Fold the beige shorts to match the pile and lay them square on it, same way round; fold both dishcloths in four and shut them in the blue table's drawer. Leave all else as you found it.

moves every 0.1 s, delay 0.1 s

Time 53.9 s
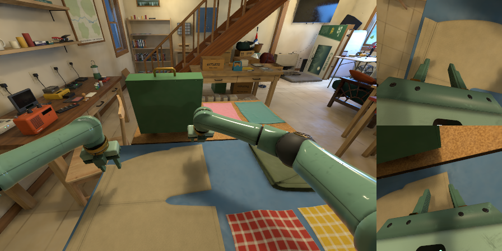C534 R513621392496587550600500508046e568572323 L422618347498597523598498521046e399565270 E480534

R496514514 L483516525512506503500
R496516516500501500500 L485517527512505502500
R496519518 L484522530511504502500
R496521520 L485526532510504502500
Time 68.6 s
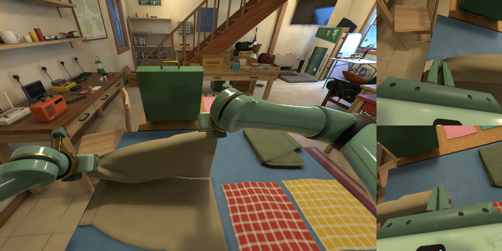C534 R522576353495569572600500508003e599554317 L420601337494570572600500508009e383565244 E480534

hold
hold
R503503503 L502501502
hold
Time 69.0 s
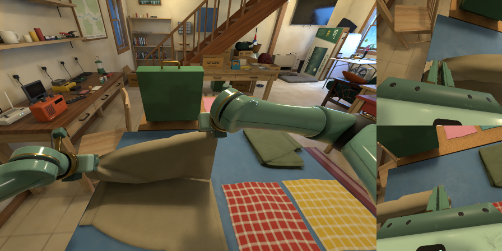C534 R522576353495569572600500508003e600554317 L420601337495570572600500508009e383565244 E480534

hold
hold
hold
R501504505 L500502503 B499500500
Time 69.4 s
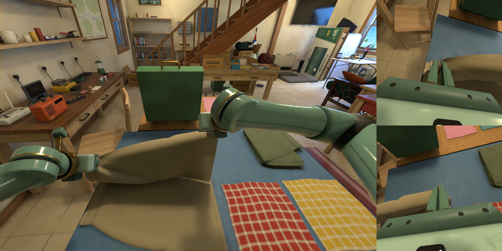C534 R522576353495569572600500508003e600554317 L420601337495570572600500508009e383565244 E480534

R501504506 L500501504 B498501499
R501503507 L499501505 B497502499
R500503508 L499502506 B495502499
R499503509 L499502507 B494502498
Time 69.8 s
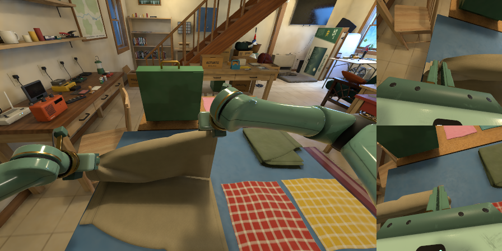C534 R522576355495569572600500508003e600554317 L420601338495570571600500508009e384565245 E480534

R500502510500499501500 L499501507 B493503497
R499503512 L498501509500499500500 B492504497
R499503513499499500500 L498501510 B491504497
R498502514499499500500 L498502511500499500500 B490504497
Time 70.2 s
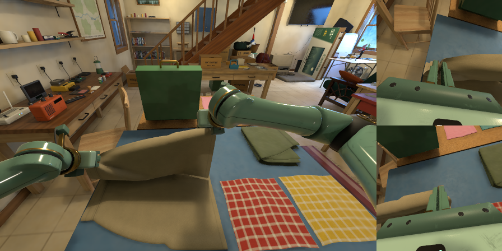C534 R521576358494569572600500509003e599555318 L419601341494570572600500509009e384565246 E480534

R498502515 L498502511 B490505497
R498503515500499500500 L497501512500499500500 B489506496
R497503516 L496501513500499500500 B488506496
R497503517500499500500 L497501513500498501500 B487506496
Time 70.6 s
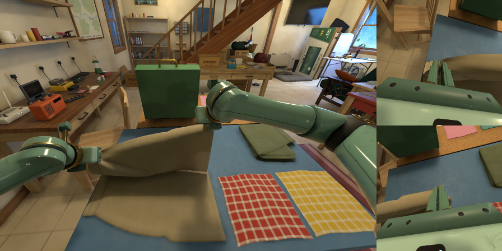C534 R520576365493569572600500510003e597556319 L418601346494570571600499510009e387565249 E480534

R497503518 L497501514 B486506495
R497502518500499501500 L497502514500499500500 B486506495
R495500516 L495501512 B487506496
R491497512501498500500 L491500509501498500500 B487506497
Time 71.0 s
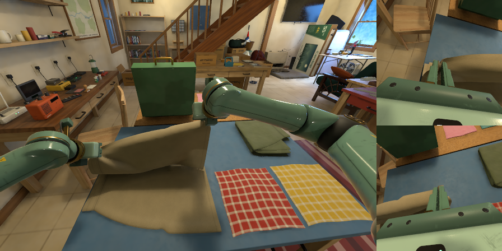C535 R515577369491570571599501511003e588555315 L414601348492570571599501511009e383564245 E480534

R487493508501498499500 L488498506 B487506497
R488494510 L489499507 B485508495
R495498515501499500500 L495499511500499500500 B484508495
R498501518 L498500514 B484507494
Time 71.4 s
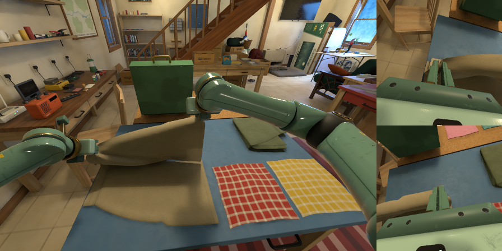C535 R511575374490569571599500513003e584555317 L410601352491570571599500513009e385564247 E480534

R497500517500499500500 L498499513500499500500 B484506494
R496499515 L496499512500498500500 B485506495
R497499515501499500500 L496499511 B485507495
R497500516 L496499511 B486507495
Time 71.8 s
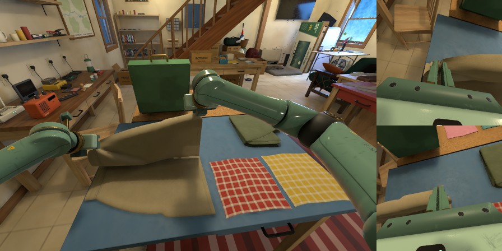C535 R509575381489569571599500514003e580555318 L408601358490570571599500515009e388564251 E480534

R497499514500499500500 L496498510501499500500 B487506495
R497499513500499500500 L496499510 B488505496
R498499513501499500500 L497499510500499501500 B488505496
R498499513501499500500 L497499509 B489505496
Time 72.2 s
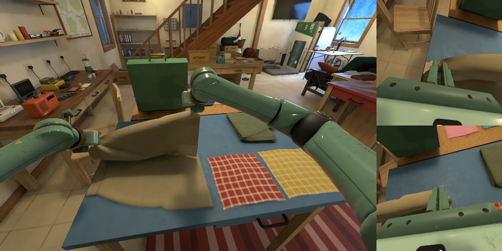C535 R507575387489569571599500516003e577556318 L406601362489570571599500515009e390563254 E480534

R498499511 L498499507500499500500 B490505497
R498500510500499500500 L497499507 B491504498
R499499508 L497499506500499500500 B492504497
R499499507 L498499505 B493503497
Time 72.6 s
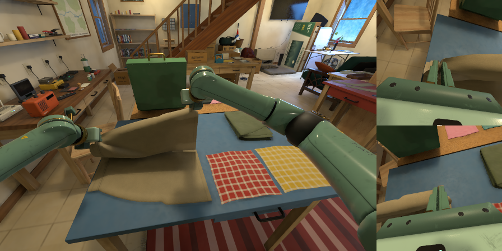C535 R506575392488570571599500517003e574556319 L405601366489570571599500516009e393563257 E480534

R498499506 L498499504 B494502498
R499499505 L499499504 B495502499
R500499503 L499500502 B497502499
R500499501 L499500501 B498501499
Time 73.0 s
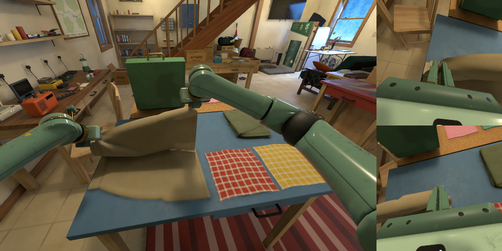C535 R505575394488569571599500517003e572555320 L405600368488570571599500517009e394563258 E480534

R500499501 L499500500500499500500
hold
hold
hold
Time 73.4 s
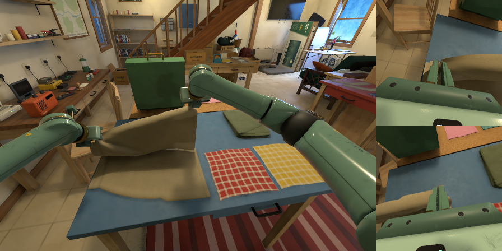C535 R505575394487569571599500517003e572555319 L405601368488570571599499517009e394563258 E480534

L500499499
hold
hold
hold
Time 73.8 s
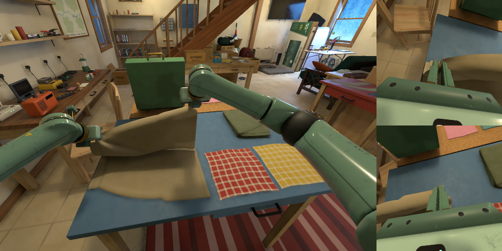C535 R505575394487569571599500517003e572555319 L405601368488570570599500517009e394563258 E480534

hold
hold
hold
hold
